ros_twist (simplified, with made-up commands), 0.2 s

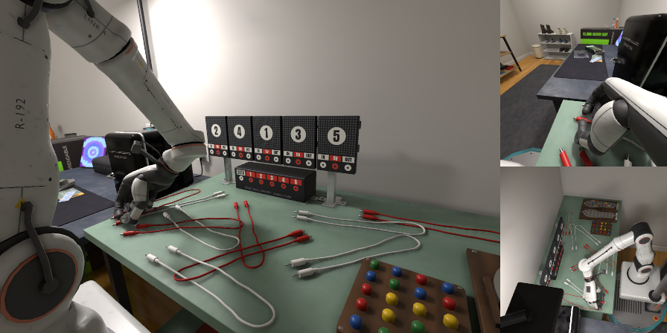R 309 275 784, -55 9 -83, 16 99 1, 3, tips 24 49 154, 26 84 157, 9 62 106, -14 57 94, -31 55 85. Base. Camera 47 -379 1097, 77 58 -28, 59 -81 -6

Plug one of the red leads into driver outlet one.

twist: {linear: {x: -0.005, y: 0.001, z: -0.034}, angular: {x: 0.00, y: 0.00, z: 0.00}}
gripper: {position: 0.003}
thumb: {thumb_x: 0.000, thumb_y: 0.000, thumb_z: 0.000}
index: {index_x: 0.000, index_y: 0.000, index_z: 0.000}
middle: {middle_x: 0.000, middle_y: 0.000, middle_z: 0.000}
ring: {ring_x: 0.000, ring_y: 0.000, ring_z: 0.000}
little: {little_x: 0.000, little_y: 0.000, little_z: 0.000}
cmd_vel: {linear: {x: 0.000, y: 0.000}, angular: {z: 0.00}}
